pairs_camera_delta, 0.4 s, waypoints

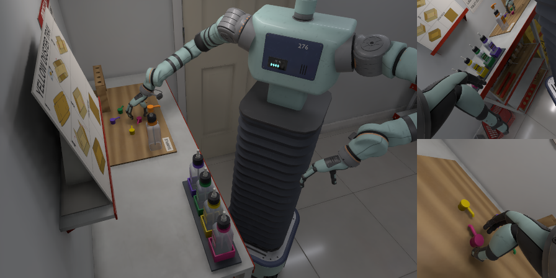R -323 -108 1407, -2 76 65, -94 20 -26, 45, tips 13 11 104, 18 70 106, 4 69 106. L 333 131 925, -1 76 65, 100 -2 4, 81, tips 13 10 103, 18 -89 104, 3 -90 105. Base. Camera 879, 1 -76 -65

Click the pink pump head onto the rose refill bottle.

R: position x=+0 y=+14 z=+12 rotation rx=+0.0 ry=-0.1 rz=-0.1 grip=-14 thumb thumb_x=+0 thumb_y=+6 thumb_z=+0 index index_x=+0 index_y=-8 index_z=+0 middle middle_x=+0 middle_y=-9 middle_z=+0 | L: position x=+0 y=+0 z=+0 | base forward=+0 left=+0 turn_left=+0.0
